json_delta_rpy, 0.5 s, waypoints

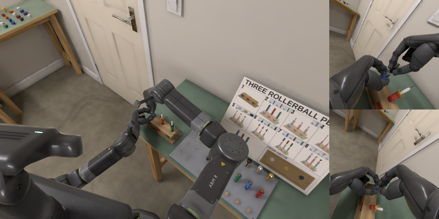R 566 6 105, 0 0 -100, 69 72 0, 4, tips 15 33 124, 24 51 125, 7 54 125, -10 43 56, -22 42 51. L 563 7 59, 73 -61 -31, -64 -77 0, 10, tips 16 -34 124, 24 -58 125, 6 -59 125, -10 -43 56, -22 -42 51. Base. Camera 17 -259 868, 57 21 -79, 29 -96 -5

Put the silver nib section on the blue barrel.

{"right": {"position": {"x": -0.6, "y": 0.0, "z": -3.2}, "rotation": {"roll": -0.3, "pitch": 0.0, "yaw": -59.0}, "grip": 0.00, "thumb": {"thumb_x": 2.0, "thumb_y": 13.0, "thumb_z": -4.0}, "index": {"index_x": -2.0, "index_y": -5.4, "index_z": -2.1}, "middle": {"middle_x": -1.5, "middle_y": -5.8, "middle_z": -3.1}, "ring": {"ring_x": -0.2, "ring_y": 0.3, "ring_z": -0.2}, "little": {"little_x": 0.4, "little_y": 0.0, "little_z": 0.0}}, "left": {"position": {"x": 0.2, "y": -0.1, "z": -0.2}, "grip": 0.00, "thumb": {"thumb_x": 0.7, "thumb_y": -9.1, "thumb_z": -2.6}, "index": {"index_x": -1.0, "index_y": 5.3, "index_z": -1.8}, "middle": {"middle_x": -0.2, "middle_y": 6.4, "middle_z": -2.7}, "ring": {"ring_x": -0.1, "ring_y": -0.2, "ring_z": -0.1}, "little": {"little_x": 0.4, "little_y": 0.0, "little_z": -0.1}}, "base": {"forward": -0.1, "left": -0.1, "turn_left": 0.0}}
